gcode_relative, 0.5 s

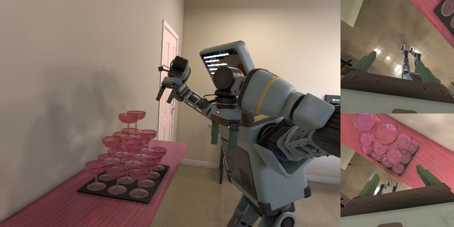R 421 -189 366, 41 14 -90, 34 -94 1, 101. L 325 317 272, 0 0 -100, 0 -100 0, 110. Base. Camera 641 947 465, -22 -96 -14, -98 21 6

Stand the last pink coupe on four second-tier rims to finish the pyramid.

M2
